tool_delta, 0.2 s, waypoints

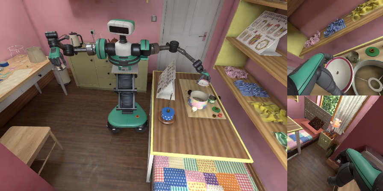R -574 500 907, 17 99 1, 13 -1 -99, 39, tips 15 10 125, 15 83 126, 6 44 74, -10 40 66, -21 39 59. L 608 741 1105, 2 100 -8, -98 1 -19, 96, tips 16 19 119, 21 -110 122, 4 -109 124, -12 -103 122, -27 -98 105. Base. Camera 1705, 2 64 77, 100 -3 0

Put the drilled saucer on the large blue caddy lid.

R499500499500501500501t500500500i500501500m500500500r500500500l501500500 L535547463500497505500t499496501i499508503m500501500r500500499l499496498 B500500500
